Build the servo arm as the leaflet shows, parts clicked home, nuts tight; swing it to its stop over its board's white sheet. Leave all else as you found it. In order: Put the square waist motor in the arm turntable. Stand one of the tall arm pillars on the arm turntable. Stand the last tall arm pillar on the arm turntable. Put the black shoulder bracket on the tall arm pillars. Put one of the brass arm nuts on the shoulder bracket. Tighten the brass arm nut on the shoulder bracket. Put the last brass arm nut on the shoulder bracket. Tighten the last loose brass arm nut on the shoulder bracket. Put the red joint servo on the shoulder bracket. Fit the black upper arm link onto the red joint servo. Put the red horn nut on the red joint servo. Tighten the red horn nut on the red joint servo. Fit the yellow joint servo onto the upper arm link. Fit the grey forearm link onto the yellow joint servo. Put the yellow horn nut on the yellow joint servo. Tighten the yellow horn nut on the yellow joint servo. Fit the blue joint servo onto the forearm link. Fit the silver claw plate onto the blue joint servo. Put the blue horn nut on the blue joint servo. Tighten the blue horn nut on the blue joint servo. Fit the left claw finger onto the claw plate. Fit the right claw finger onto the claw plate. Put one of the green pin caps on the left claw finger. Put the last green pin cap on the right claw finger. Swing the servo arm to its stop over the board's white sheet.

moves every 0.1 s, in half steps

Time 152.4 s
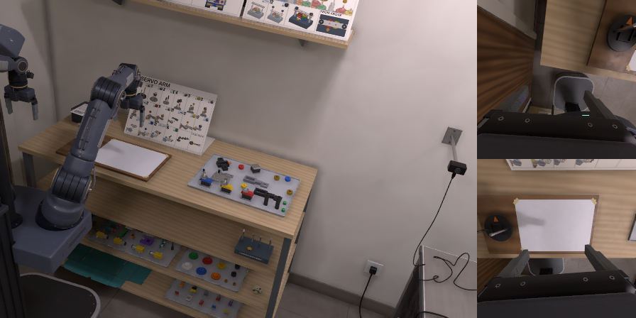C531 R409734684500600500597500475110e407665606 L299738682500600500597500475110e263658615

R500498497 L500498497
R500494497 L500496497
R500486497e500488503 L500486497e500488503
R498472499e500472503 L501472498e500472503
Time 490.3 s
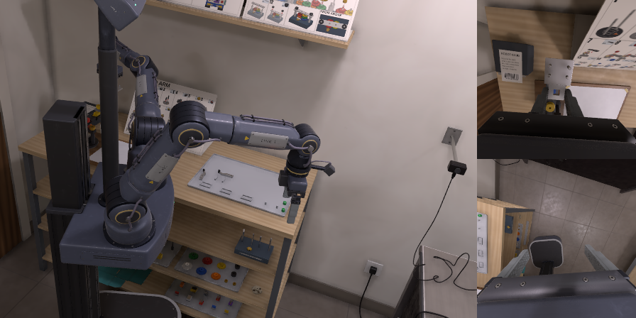C531 R561696510500600500500500400110e485626492 L376727745500600500594500465032e423672685

L491514506
L500506500
hold
hold
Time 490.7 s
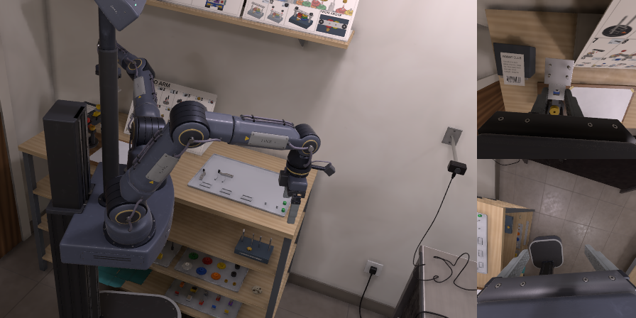C531 R561696510500600500500500400110e485626492 L374730747500600500593500462032e422674685

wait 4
L500498497
hold
L500498497
hold
hold
L500500497
L500504497
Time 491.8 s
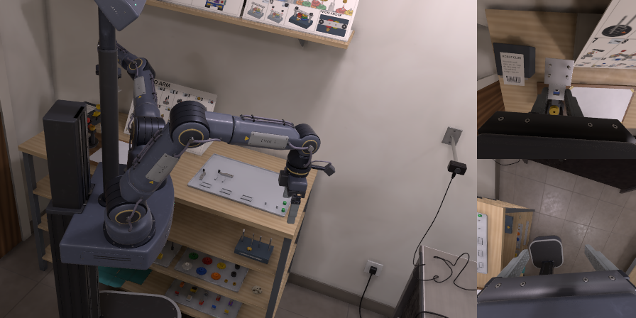C531 R561696510500600500500500400110e485626492 L374730747499600500593501462032e422674685

L500506497
L500508497
L500508497
L500506497501500498500
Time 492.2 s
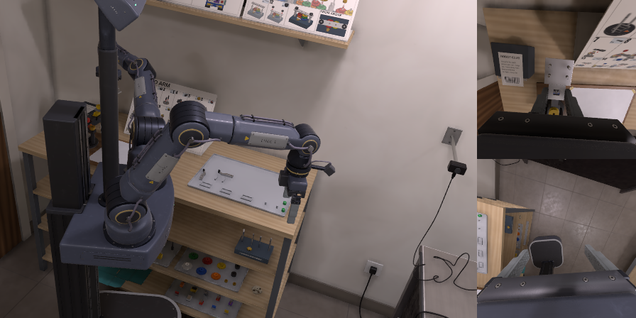C531 R561696510500600500500500400110e485626492 L374732746500600500593500462032e423674685

L498506499
L498506499
L500508497
L500508497
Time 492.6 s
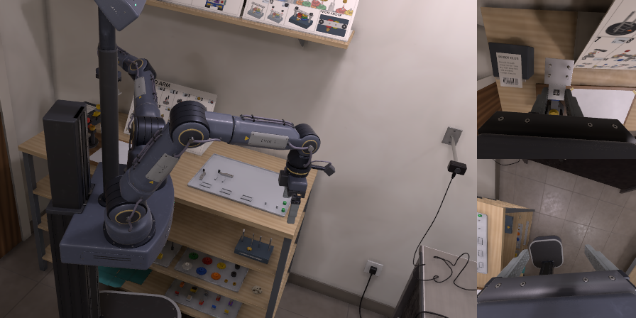C531 R561696510500600500500500400110e485626492 L374734746500600500593500462032e423674685

L498506499
L498506499
L500508497
L500506497
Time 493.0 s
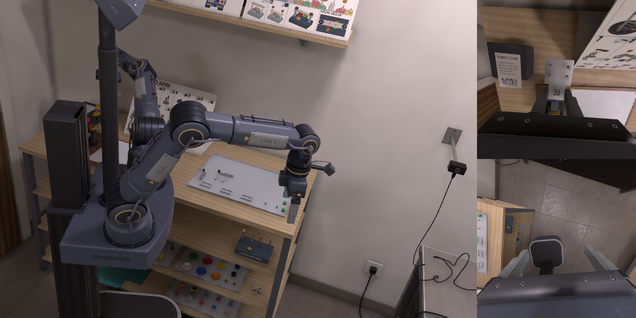C531 R561696510500600500500500400110e485626492 L374736746500600501593500462032e423675686

L500506497
L498508499
hold
L500508497
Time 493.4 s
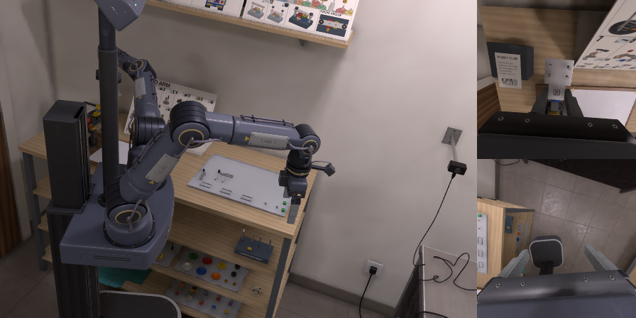C531 R561696510500600500500500400110e485626493 L374736746500600500593500462032e423675686

hold
hold
L500500497
L500496497498500499515
L500496497498500499508
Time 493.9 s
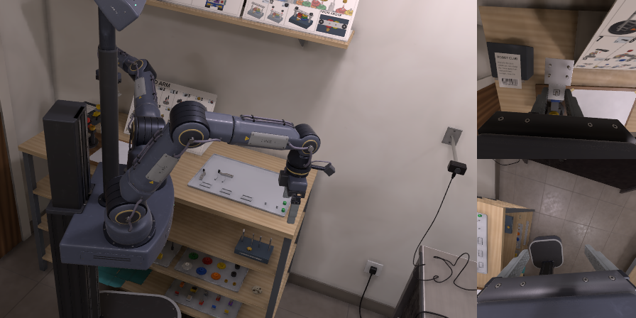C531 R561696510500600500500500400110e485626493 L374736746500600500593500462032e423675686

hold
L500496497
hold
hold
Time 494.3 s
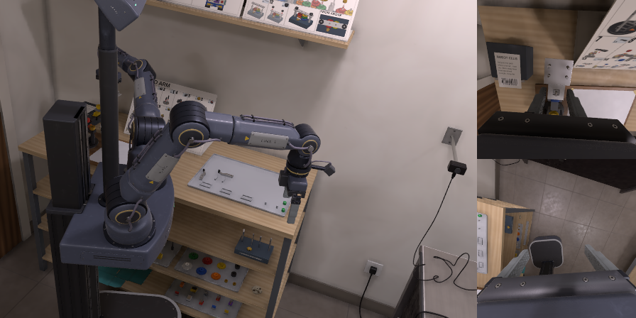C531 R561696510500600500500500400110e485626492 L374735746500600500593500462040e423675685

L498496499
L498492499
L500484497
L509464494502498501500
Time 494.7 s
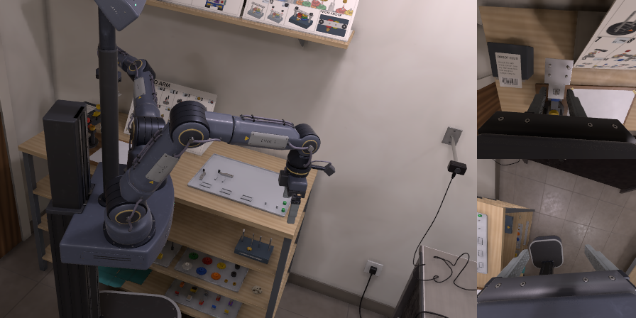C531 R561696510500600500500500400110e485626492 L374734746500600500593499462040e422675685

L524450491502496501503
L555462487500494500500e566460500
L581486479498492499500e595456495
L598506477500490500500e604452489
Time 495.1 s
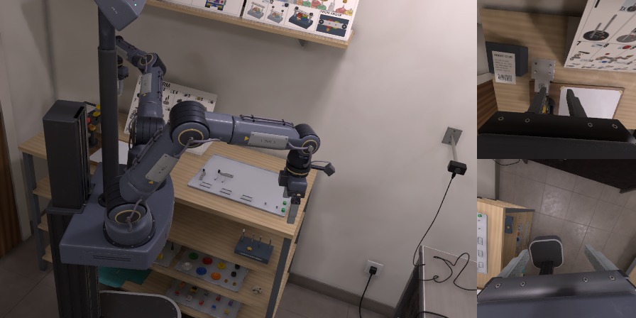C531 R561696510500600500500500400110e485626492 L382727745500600500594500466040e436666684

L602514475500490500500e600456481
L601516474500490500500e588462477
L602518475498490499500
L603518473497490500500
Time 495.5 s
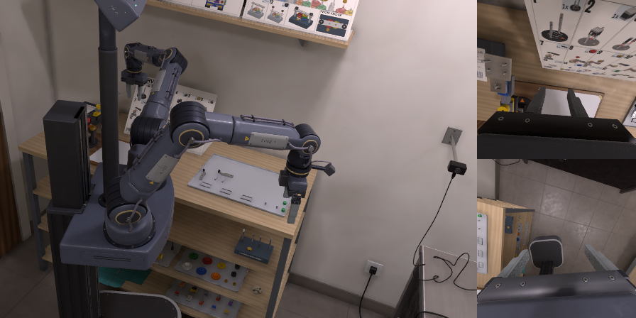C531 R561696510500600500500500400110e485626493 L408731739500600501597500474043e456656679

L601518474499490502500
L599516475500488500500e566478467
L599516475498488499500e561484466
L599518475500490500500e557484465
